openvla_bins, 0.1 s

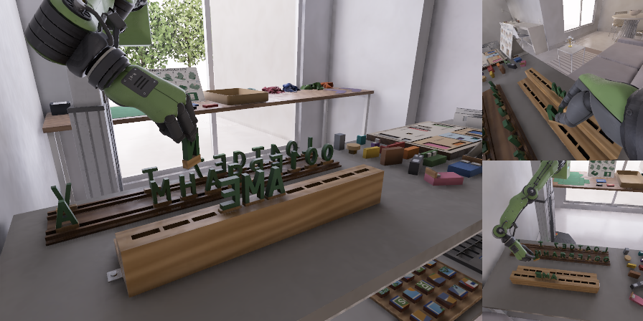R -96 -45 512, 23 59 77, 87 23 -44, 2, tips 15 34 125, 16 57 126, 7 44 71, -10 40 64. Base. Camera 321, -3 -95 -32

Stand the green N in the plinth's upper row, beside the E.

129 134 123 126 138 133 0 128 128 128 128 128 128 128 128 128 128 128 128 128 128 128
